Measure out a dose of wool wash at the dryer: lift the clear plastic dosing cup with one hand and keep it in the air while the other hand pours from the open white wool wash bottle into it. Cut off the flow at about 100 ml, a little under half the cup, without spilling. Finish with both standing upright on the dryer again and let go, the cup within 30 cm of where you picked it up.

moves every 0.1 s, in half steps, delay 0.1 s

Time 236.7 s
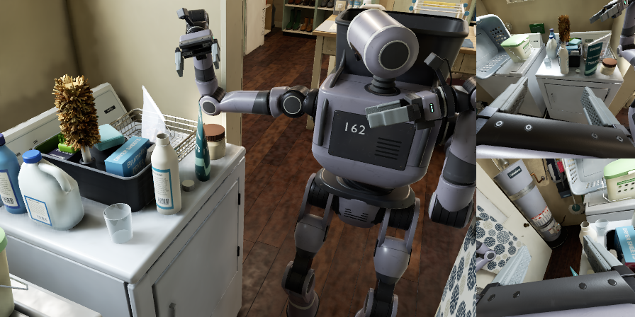C531 R471588520506538408403524503094e478638579 L568588448407533516526528592094e624643438

hold
R500494500 L500494500
R500482500e500482500 L500482500e500482500
R500466500e500466500 L500466500e500466500
R500454500e500454500 L500452500e500454500
R500450500e499450502 L500448500e498448499
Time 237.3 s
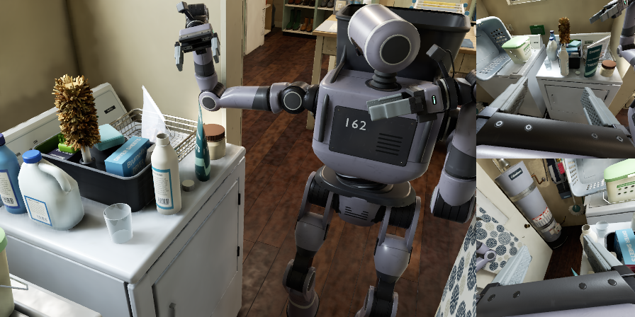C531 R471583520506538408403524503094e478634579 L568583448407533516526528592094e624639438

R500452500e499452502 L500454500e498454499
R500462500e500462500 L500464500e500464500
R500464500e500464500 L500464500e500464500
R500466500e500466500 L500466500e500466500
R500474500e501474498 L500474500e502474501
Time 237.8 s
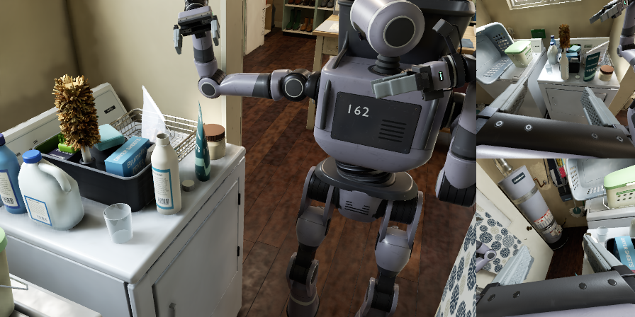C531 R471571520506539408403524503094e477622580 L568571448407533516526528592094e624627438

R500488500e502488497 Le502488504
hold
hold
hold
hold
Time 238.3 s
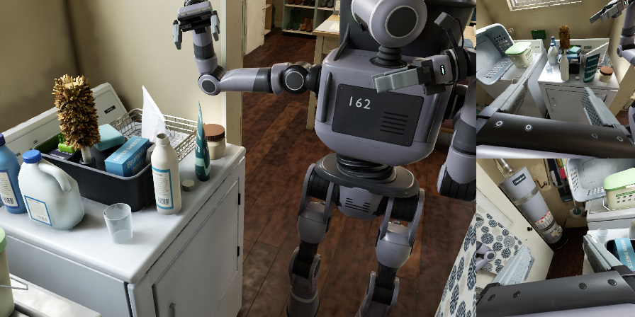C531 R471569520506538408403524503094e478619579 L568569448407533516526528592094e624624438

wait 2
R499500497
R500502496501500498500
R501504491
R500504488504500498500e498498496
R498504487e495496490
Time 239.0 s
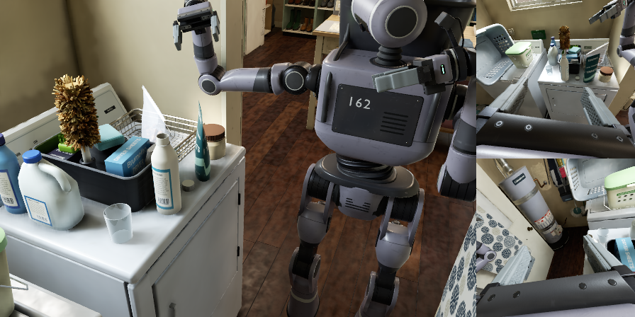C531 R471569518507539408403525504094e478618579 L568569448407533516526528592094e624623438

R499504486502500497500e497498493
R501506482503500495500e496498491
R501508479505500496500e496498488
R502508478505502496500e496498488
R501510475505502496500e496496488
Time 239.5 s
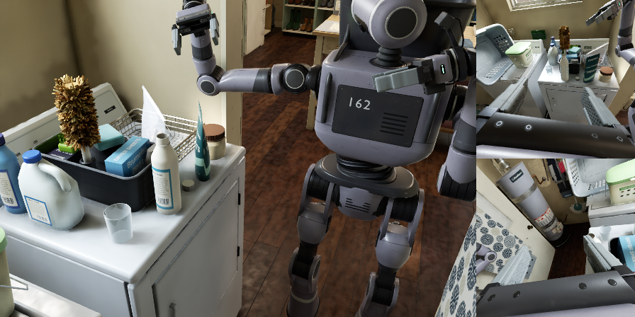C531 R471571513508542410404528505094e477618577 L568569448407533516526528592094e624623438

R502510473507500497500e496496488
R503510472508500495500e496496488
R504510470508502495500e496496488
R504512470508502495500e495496485
R505512468509502496500e495494485
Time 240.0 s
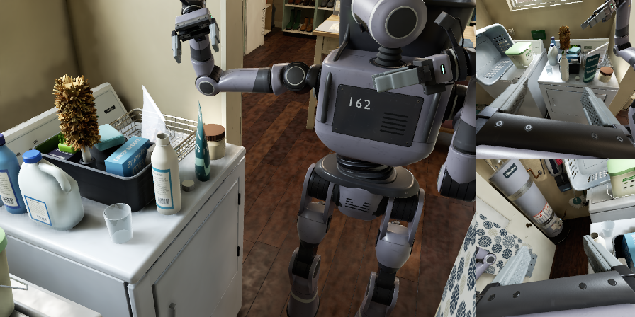C531 R472574506509548413406532508094e475617574 L568569448407533516526528592094e624623438

R506514466509502496500e495492485
R506514466511504497500e495492485
R506514466511504497500e494490482
R506514466510504499500e495488485
R506514466510504499500e495488485
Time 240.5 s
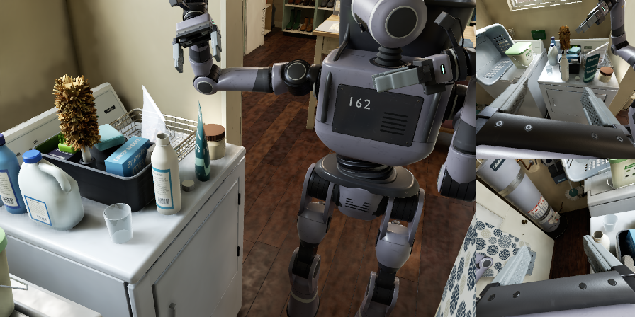C531 R473577497508556417407534514094e474614569 L568569448407533516526528592094e624623438

R508514467510506499500e496486488
R508516467510506499500e496484484
R507518469512506500500e496484488
R507518469512508500500e496482491
R505518473511508502500e496482491 L500500500
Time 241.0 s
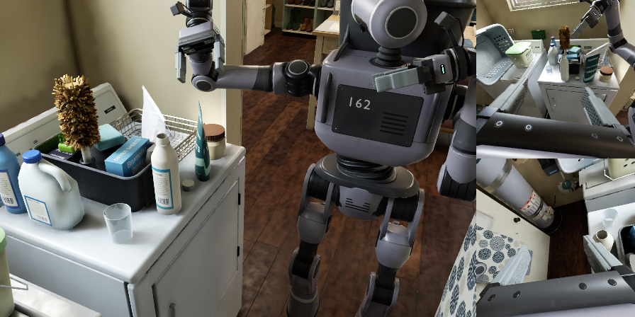C531 R475582488504564423408532523094e473610566 L568569448407533516526528592094e624623438

R504516474512508503500e499480490 Le500500500
R503518476512510503500e498478492 Le500502500
R499518478511512505500e501480494
R498520480511512505500e502482497
R496520484510512503500e502478497
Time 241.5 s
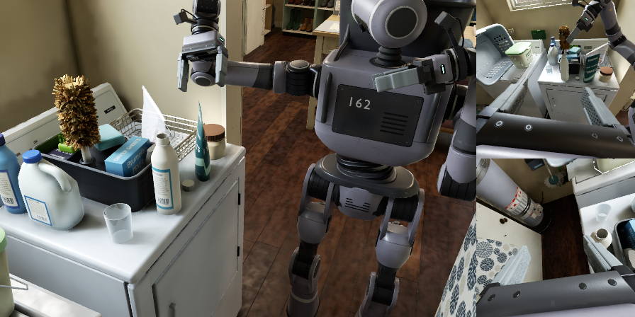C531 R476586481495572431410526535094e472605563 L568569448407533516526528592094e624623438

R494520487510512503500e502482501
R493520489509512505500e503478499
R491518492510514506500e502478504
R489518495510514506500e502480504
R486520496509514505500e502484504
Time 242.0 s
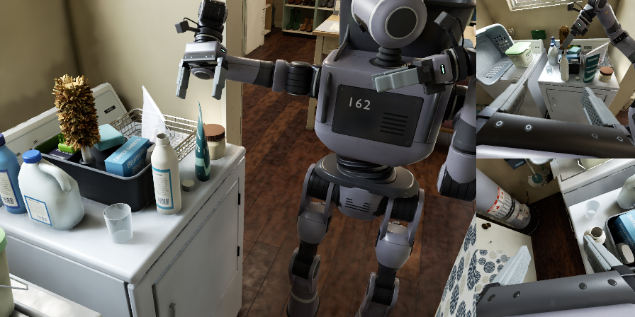C531 R474592478483578439414519548094e473599563 L568569448407533516526528592094e624623438

R485520498507514504500e503484507
R483518501507514504500e504482505
R482516503507514504500e503486507
R481516505507514504500e503486507
R481516507506514506500e505484508
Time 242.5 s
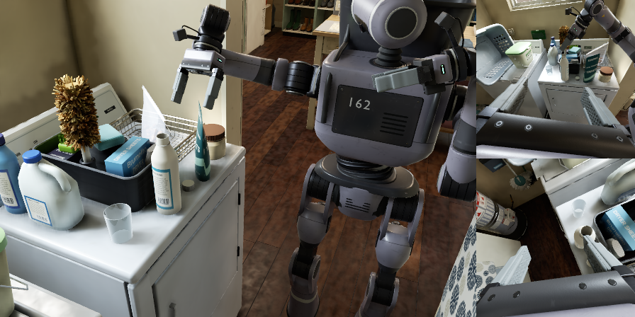C531 R469596478473581448421512560094e473595564 L568569448407533516526528592094e624623438

R480516509506514506500e505486508
R480516509505514503500e505486508
R480514509505514503500e504488509
R482514510504512505500e504490509
R484512511504512505500e504490509
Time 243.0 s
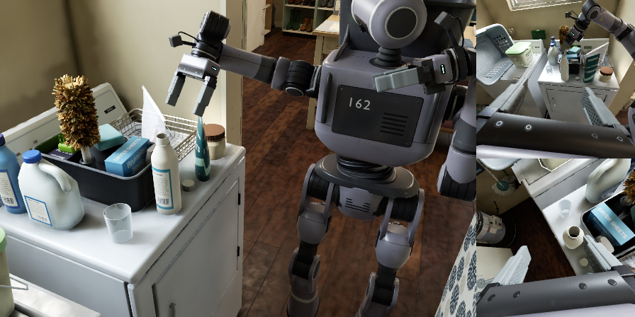C531 R464601480463582456429506570094e475591567 L568569448407533516526528592094e624623438

R484512511503512502500e502496508
R484510511503510502500e503494507
R484510511503508502500e504494509
R487508511501508503500e503496507
R488508509501508503500e501500505
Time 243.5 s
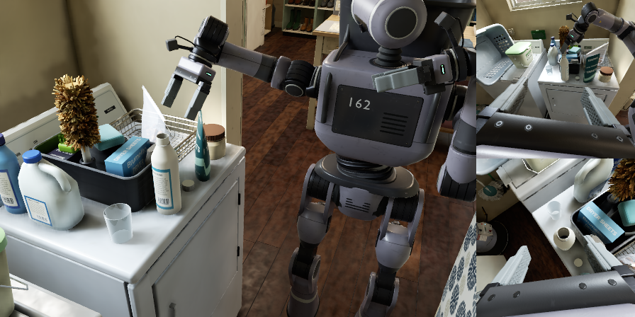C531 R460604483457582462435502576094e476589569 L568569448407533516526528592094e624623438

R490508508502506501500e503494507
R491506506502504501500
R494502506502504501500
R495504504
R496504502500502500500
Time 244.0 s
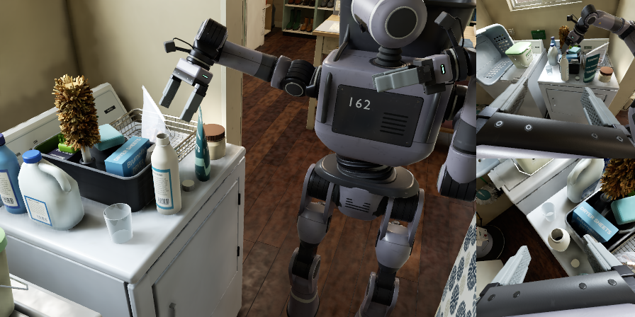C531 R457605485455582465439500579094e476588570 L568569448407533516526528592094e624623438

R497502501500502500500
hold
R500500500
hold
hold
R495510497500500500481
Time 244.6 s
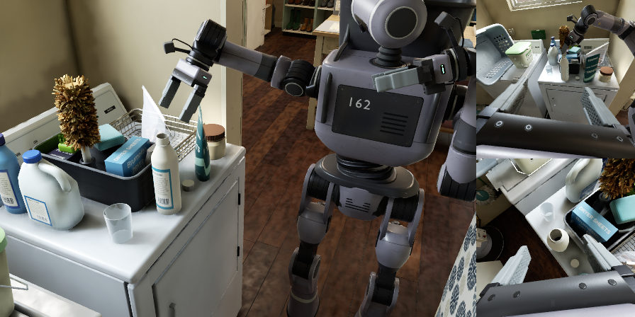C531 R457606485454582466440500580094e476589570 L568569448407533516526528592094e624623438

R491524492
R481544486
R473558479e492526493
R471558478
R475550483
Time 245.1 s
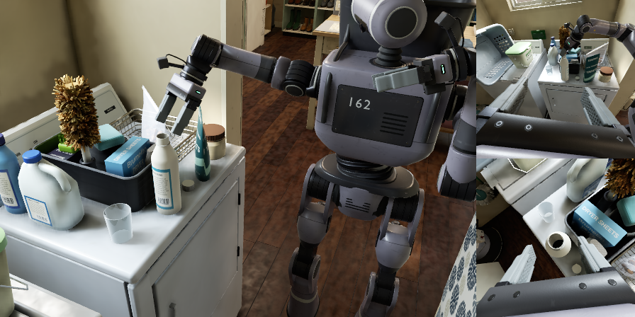C531 R452616482454582466440500580075e475592569 L568569448407533516526528592094e624623438

R483534490
R490522494
R496510495
hold
hold
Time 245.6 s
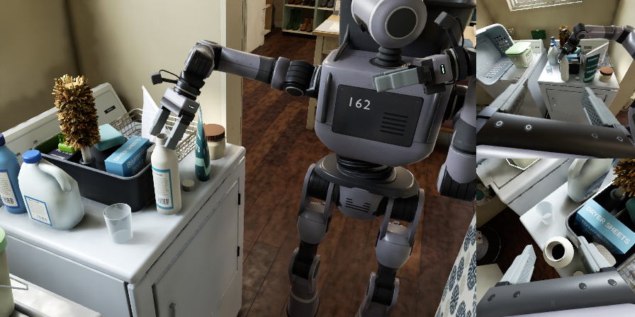C531 R449623479454582466440500580075e474594568 L568569448407533516526528592094e624623438

R500498500500500500460
R499500502500500500460
R500500500500500500460
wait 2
R500500500500500500474
hold
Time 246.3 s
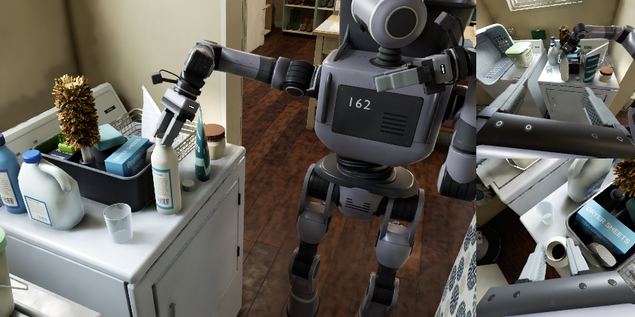C531 R449623479454582466440500580035e474594568 L568569448407533516526528592094e624623438

hold
hold
hold
R499498502 L500502500
R500488500500498500493 L498510499502500501500e508510498
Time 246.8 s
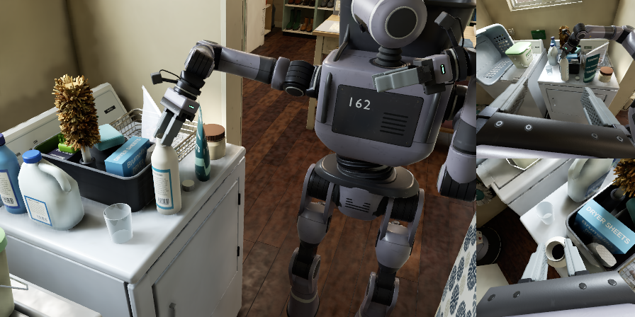C531 R449623479454582466440500580032e474594568 L568569448407533516526528592094e624623438

R505476499500494500504 L499524497e518524497
R523460488499488502500 L498546496506502501500e528546501
R546454479499480502500 L494566494510502503500
R571466468499474502500 L488584493511502505500
R589486461500470500500 L484594492512504503500
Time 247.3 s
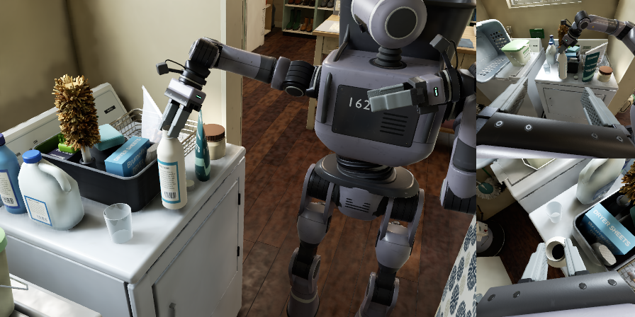C531 R455615476458582461431500573032e475592567 L566581447407530519526524594094e629633439

R599500457500468500500e503472476 L479598492512504503500
R600502455500468500500e504468474 L475598492512504503500
R601500456500468500500e505468465 L471598494512502503500
R600502458500468500500e505472461 L468596495512502503500
R600502458500468500500e508468460 L465594495511504502500
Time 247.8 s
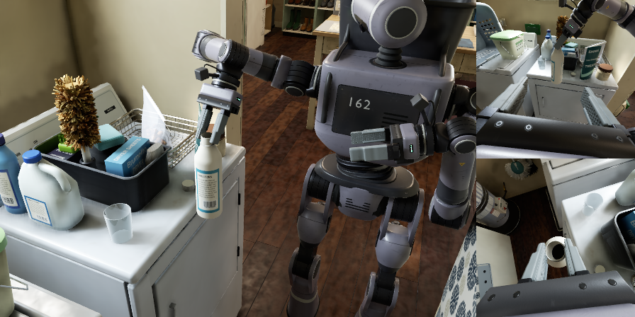C531 R482614465471582450413500550032e475584560 L559607444406525525528513595094e634656452

R600502458500466500500e511468455 L463592496511504502500
R600500458500466500500e512468449 L460592497511502502500
R600500458500466500500e514470446 L457592497511502502500
R598500459500466500500e517472445 L455588496511504502500
R594500461500468500500e519476446 L457582497511504502500
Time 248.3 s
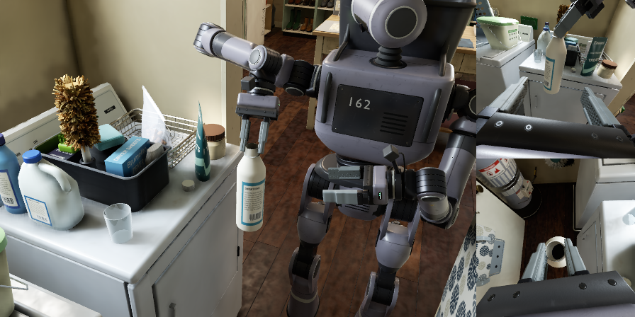C531 R509615453488582444402500520032e478576547 L548632443407520530531504595094e637668467

R581500467498474499500e518482450 L462570498506502501500
R564500476498478499500e515490460 L468556499503500502500
R543500484500484500500e511492474 L477538500
R525498490500490500500 L487522499
R512498496 L496510500
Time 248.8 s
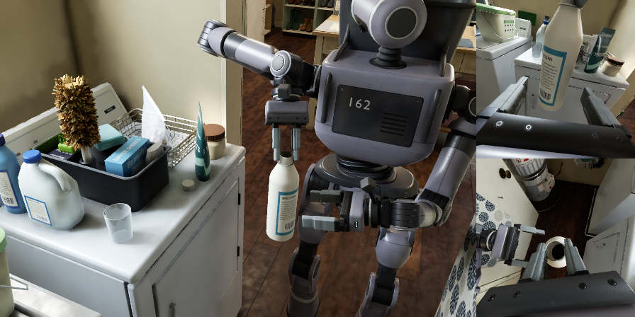C531 R527616446500582443400500499032e483571535 L539647443407517532533500594094e635671473

hold
hold
hold
L489502503
L474504508
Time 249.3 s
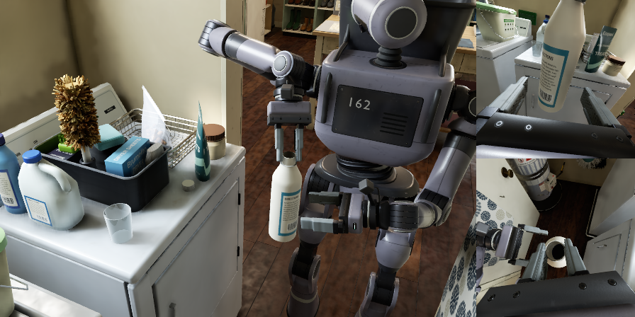C531 R528616445501582443400500499032e483571534 L539648443407517532533500595094e635671473

L453508516e486490492
L438510521e484486488
L438512521e482486487
L446510519e482486487
L461506514e489488487
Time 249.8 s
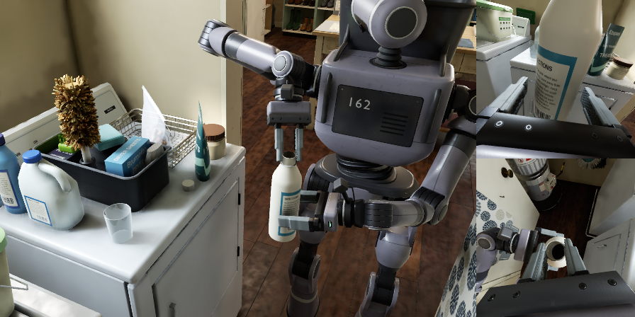C531 R528616445501582443400500499032e483571534 L525650448407517532533500594094e631668471

L477504507500500500472e496492488
L491502504
hold
hold
hold
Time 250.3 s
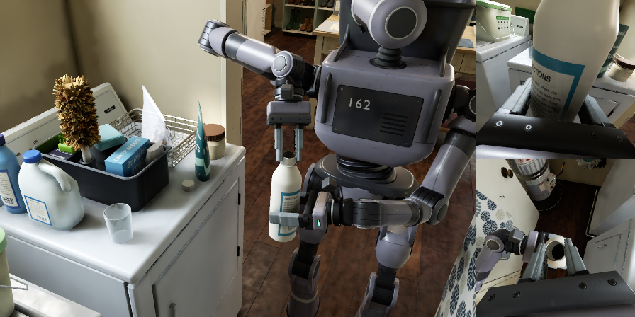C531 R528616445501582443400500499032e483571534 L521651449407517532533500594072e629666469

hold
R500500500500500500540
R500500500500500500540
R500500500500500500540
R500500500500500500540
R500500500500500500523
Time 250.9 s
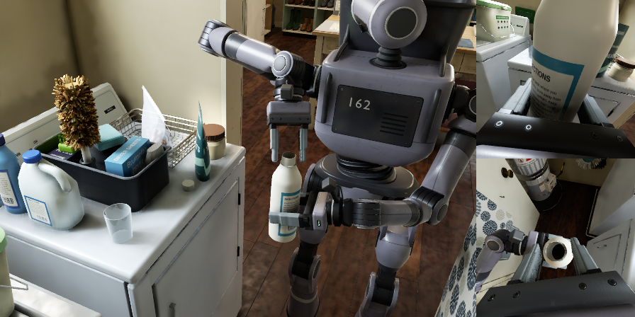C531 R528616445501582443400500499068e483571534 L521651449407518532533500594071e629666469

hold
R501498503
R499490509
R496476514499502502500
R485450517499508502500
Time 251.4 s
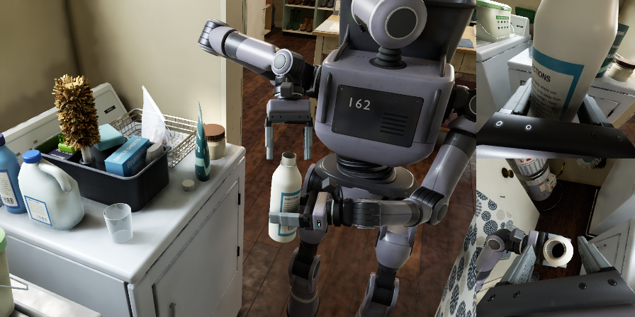C531 R527614446501582443400500499075e483571534 L521651449407517532533500594071e629666469

R468432514498516503513
R436448498496534507500
R406480485492552509500e510482506
R389518482490560513500
R383546488489562514500
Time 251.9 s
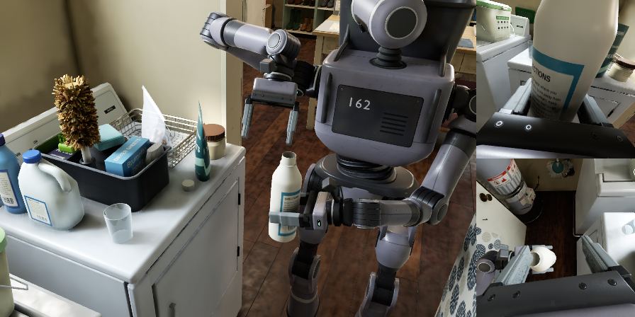C531 R511604446479579442404496529088e484567539 L521651449407517532533500594071e629666469

R385564493492562514500
R388568495492562514500
R392572497490562513500e501516463
R392574500490560513500e495536455
R393574503492560514500e493546449
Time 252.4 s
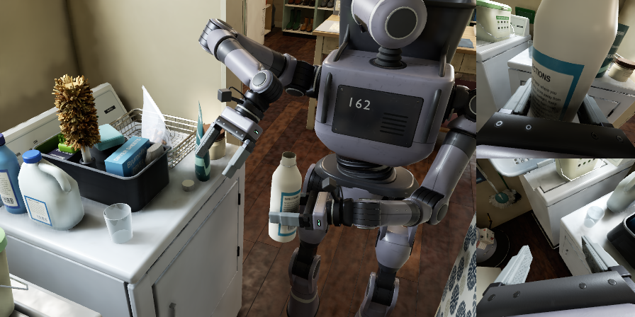C531 R481621445441570460437491577088e484570533 L521651449407517532533500594071e629666469

R396576502490560513500e493560446
R397576503490558513500e499562443
R399578504493558512500
R404576505493556512500
R411572504490554513500
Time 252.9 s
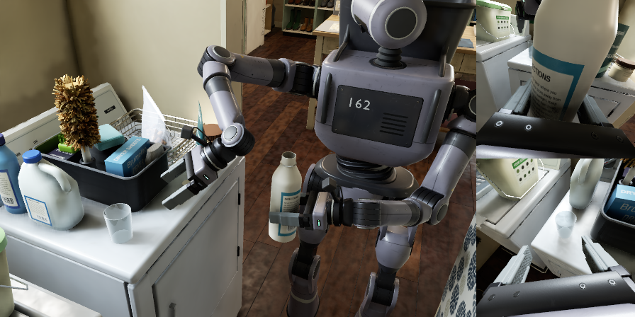C531 R453641446420560494488494599088e483585518 L521651449407517532533500594071e629666469

R425562504491546511500e520574444
R440552503495536509500
R458536503497524505500 L500500500
R477522500496514502500
R490510501497506501500
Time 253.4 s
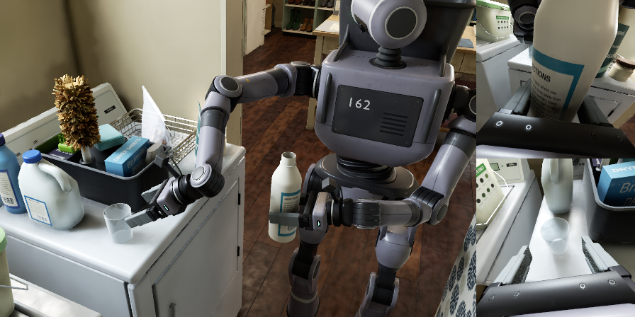C531 R436654447418555519523499597088e489601505 L521651449407517532533500594071e629666469

R497504501500502500500
hold
hold
R495506501
R484514504
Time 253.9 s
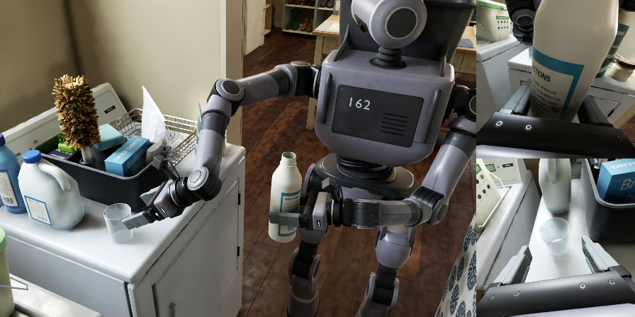C531 R435655447419555521525500597088e490603503 L521651449407517532533500594071e629666469

R467526508
R456536511
R451542515
R449542514
R456536511
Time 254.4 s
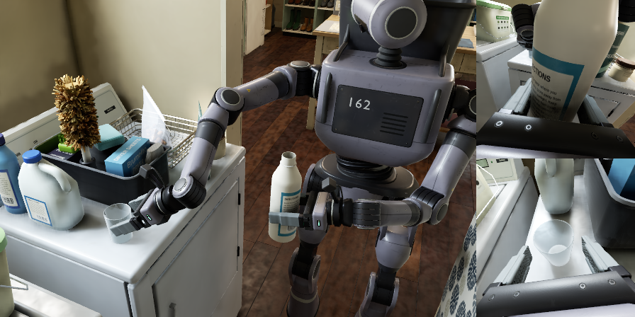C531 R425663450419555521525500597088e490609503 L521651449407517532533500594071e629666469

R465530507
R475520506
R484512504500500500475
R493506500
hold
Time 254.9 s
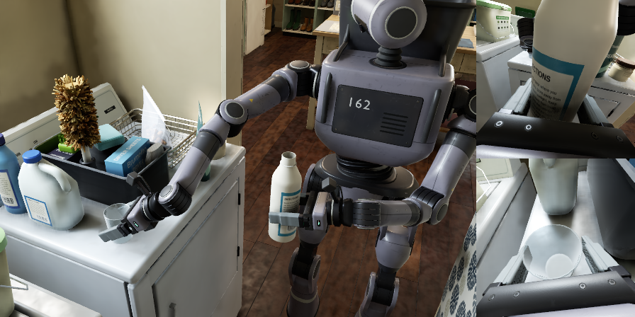C531 R417670452419555521525500597088e493617501 L521651449407517532533500594071e629666469

hold
hold
hold
R502498501 L501498498
R503488499500500500496 L501494491497500498500
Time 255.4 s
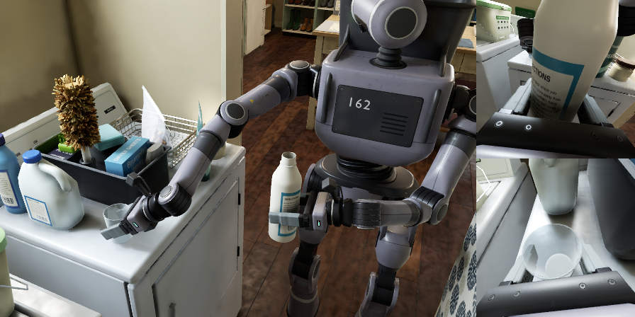C531 R417670451419555521525500597068e493617500 L521651449407517532533500594071e629666469

R508476495 L501490479493498496500
R522462479500498500500 L502482462486498492500
R538456465500494500500 L504476447478498489500
R555462459500482500500 L506470440475496487500
R566476465500472500500 L507474443477496488500
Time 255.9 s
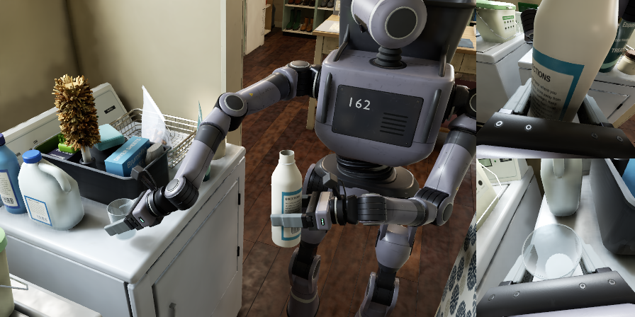C531 R423662446418555518521500598068e493612501 L521647440408527528532510594071e628662462

R572482471500466500500 L504474447477496488500
R584478469500456500500 L504474439473496486500
R597472468501448498500 L506470433470496484500
R605468470499444497500e477452542 L507470434468494483500
R609466468498442499500e483454539 L505472438466494482500
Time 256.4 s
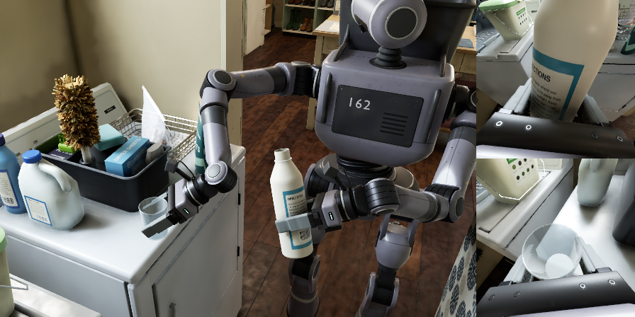C531 R446655437418554484481500598068e485599511 L522640423412545516531529591071e626649450

R612466470500440500500e486466534 L504474439466494482500
R614468471501438498500e488470535 L505474442468496483500
R614466471501438498500e491474530 L504476447468496483500
R614464474500440500500e494476525 L504478451466496482500
R616464475500440500500e495482520 L505480454466494482500
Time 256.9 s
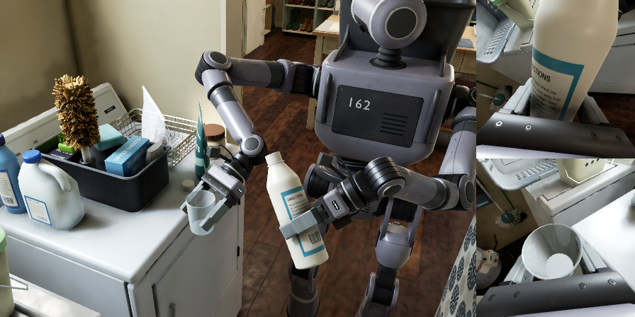C531 R476645429439554443432500573068e481589520 L523634408420560495533550580071e624635442

R610466478501442498500e497484517 L505482456468494483500
R593472482501450498500e500484512 L503482460468496483500
R577478486500460500500e503484507 L503484464466496482500
R553484490500472500500 L503486469466494482500
R531490495500484500500 L502490473470496484500
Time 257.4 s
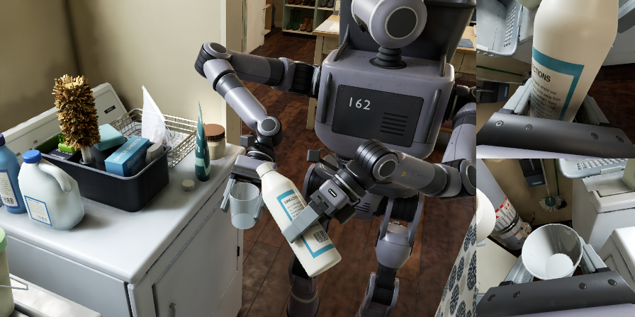C531 R501638424470555422407499536068e481584524 L524629397432568472540567563071e622624440

R514494497498492499500 L501490479473496486500
L500492484478496489500
L501494491485498493500
L501498494491500495500
hold
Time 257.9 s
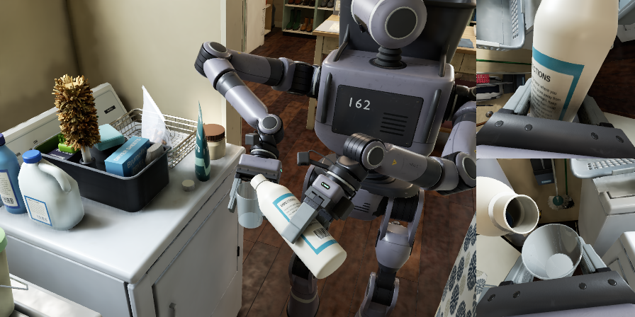C531 R504637424474554420405500531068e481584524 L524628392440567456545574550071e620620440

hold
hold
L502484501491500495500
L502466501483500490500
L501452503474500484500
